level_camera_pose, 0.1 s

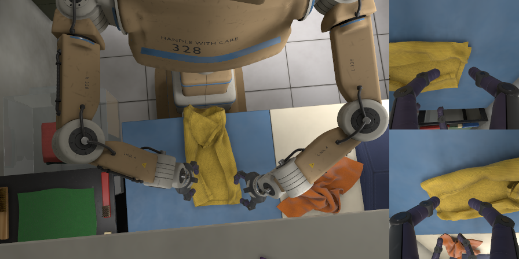R 1 1063 -38, 27 96 -11, 18 7 98, 45, tips 0 -31 146, 0 31 147. L 150 1064 -70, -29 94 -16, 28 -8 -96, 45, tips 0 31 146, 0 -30 147. Base. Camera 1972, 0 99 12, 100 0 0
R500766240527596489518507598045t500500500i500500500 L537766232471594484528492404045t500500500i500500500 B500500500

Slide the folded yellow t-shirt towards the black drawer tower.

R500766236530595489505510599046 L536766233471594484520490403045
